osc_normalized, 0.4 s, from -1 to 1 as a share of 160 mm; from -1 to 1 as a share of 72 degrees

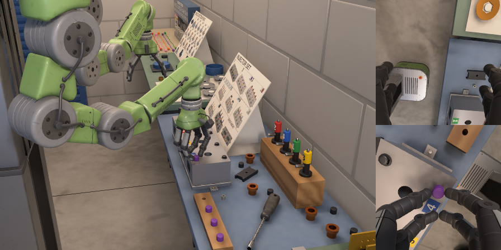R 382 47 104, 0 0 -100, -86 -50 0, 17, tips 18 -17 146, 18 17 146, -18 8 143, -18 -8 143. L 295 570 200, 0 0 -100, 100 9 0, 126, tips 18 74 147, 18 -74 147, -18 -74 147, -18 74 147. Base. Camera 185 -1029 682, 16 90 -41, 98 -18 -2

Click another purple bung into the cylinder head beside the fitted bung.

[0.011, -0.155, 0.114, -0.001, -0.001, -0.078, 0.34, 0.000, -0.068, 0.007, 0.000, 0.064, 0.006, 0.000, 0.120, 0.018, 0.000, -0.120, 0.018, 0.000, 0.000, 0.000, 0.000, 0.000, 0.000, -1.00, 0.000, 0.000, 0.000, 0.000, 0.000, 0.000, 0.000, 0.000, 0.000, 0.000, 0.000, 0.000, 0.000, 0.000, 0.000]
